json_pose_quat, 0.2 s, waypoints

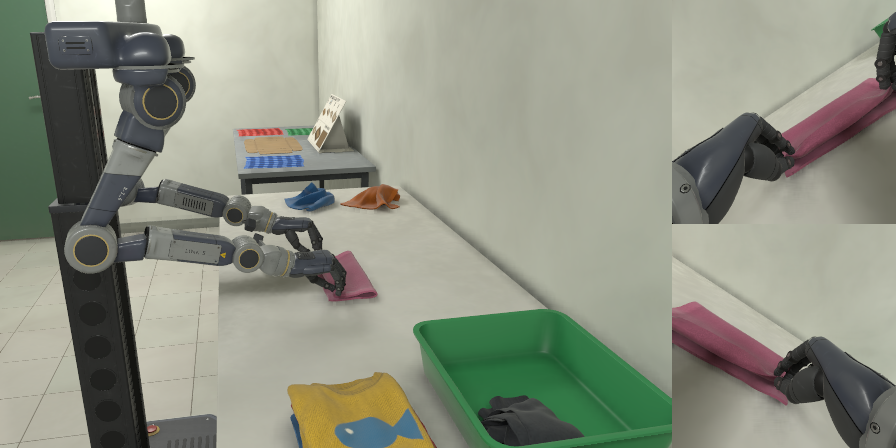R 433 -153 827, 49 16 -86, 86 6 51, 0, tips 17 43 123, 24 57 126, 4 53 126, -12 47 121, -28 50 109. L 422 59 829, 49 -16 -86, -86 7 -51, 0, tips 15 -38 125, 23 -52 126, 3 -48 126, -12 -47 121, -28 -49 109. Base. Camera 222 -1361 1377, 17 94 -31, 98 -18 -1
{"right": {"position": [0.433, -0.153, 0.827], "rotation": [0.134, 0.646, 0.714, 0.233], "gripper": 0.000, "thumb": [0.017, 0.043, 0.123], "index": [0.024, 0.057, 0.126], "middle": [0.004, 0.053, 0.126], "ring": [-0.012, 0.047, 0.121], "little": [-0.028, 0.050, 0.109]}, "left": {"position": [0.422, 0.059, 0.829], "rotation": [0.134, -0.641, 0.719, -0.233], "gripper": 0.000, "thumb": [0.015, -0.038, 0.125], "index": [0.023, -0.052, 0.126], "middle": [0.003, -0.048, 0.126], "ring": [-0.012, -0.047, 0.121], "little": [-0.028, -0.049, 0.109]}, "base": [0.000, 0.000, 0.000]}

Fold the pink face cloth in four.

{"right": {"position": [0.433, -0.154, 0.827], "thumb": [0.018, 0.064, 0.113], "index": [0.020, 0.040, 0.120], "middle": [0.005, 0.046, 0.122]}, "left": {"position": [0.422, 0.060, 0.829], "rotation": [0.132, -0.642, 0.719, -0.231], "thumb": [0.018, -0.065, 0.113], "index": [0.019, -0.033, 0.118], "middle": [0.005, -0.041, 0.122]}}
